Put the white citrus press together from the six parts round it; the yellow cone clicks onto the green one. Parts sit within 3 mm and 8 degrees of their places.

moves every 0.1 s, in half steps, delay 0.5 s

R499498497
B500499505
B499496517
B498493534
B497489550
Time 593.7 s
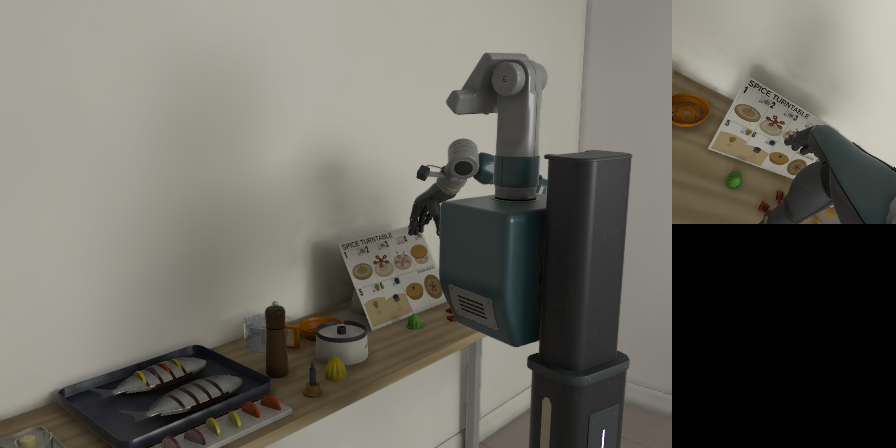C512 R552597639500600499448501585096t515488623i521606624m504606625r487607622l472604602e641582623

B496487561
B496485569
B496484572
B496484571
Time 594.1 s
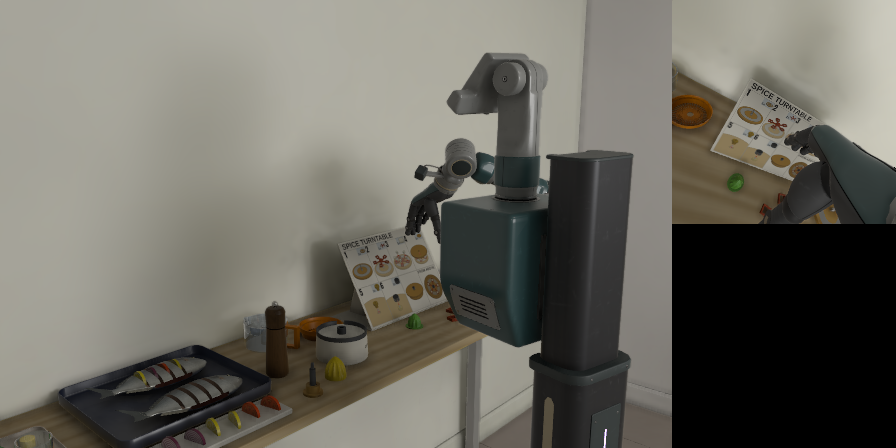C512 R549597639500600499445501584096t515488623i521606624m504606625r487607622l472604602e639582625

B496486564
B497488554
B498491540
B499495524
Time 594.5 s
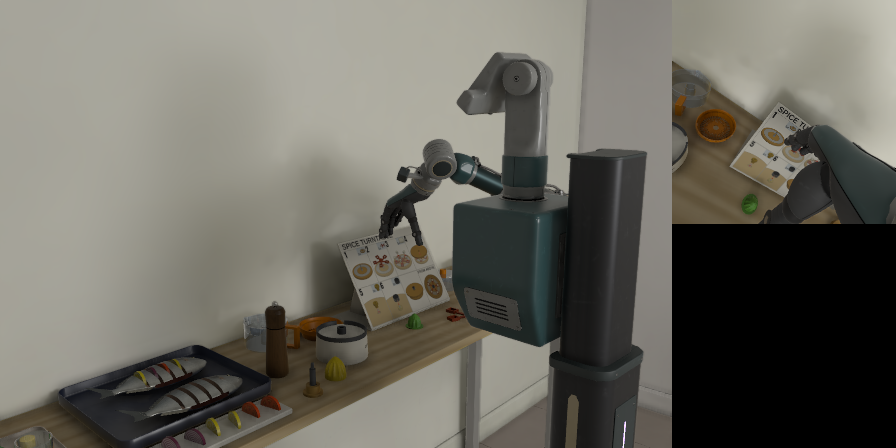C512 R532597633500600499431501573096t515488623i521606624m504606625r487607622l472604602e625582634

hold
hold
hold
hold
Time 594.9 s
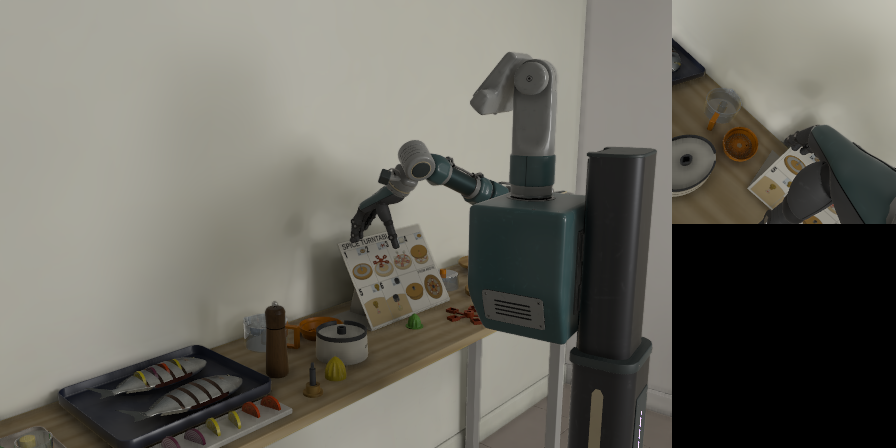C512 R516597624501600499419501558096t515488623i521606624m504606625r487607622l472604602e604582644

hold
hold
Ri498500500m500487500r500495501
Ri496500500m500461491r500472499l501485506
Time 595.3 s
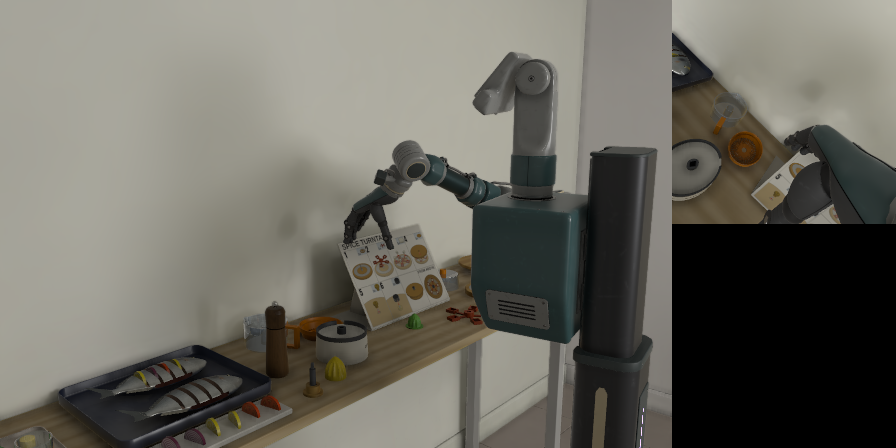C512 R515597623501600499418501557096t515488623i521606624m504606625r487607622l472604602e602582645

Ri495500500m501444468r501440477l505454502
Rm502454454r502442452l507437477
Ri498500500m502477460r505467448l506453454
Rm501494479r503492468l504482457
Rr500499492l500499479
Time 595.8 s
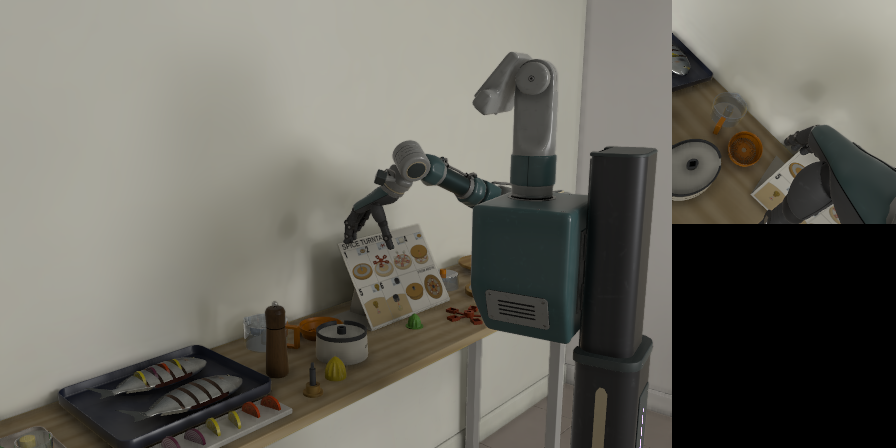C512 R515597623501600499418501557096t515488623i521606624m504603625r487606622l472604602e603582644

Rr500500496l501500495
R498500493t500504501i500496501l501500498
R493506483500498500500t500510501i500490501
R485514465500496500500t500511501i500489501
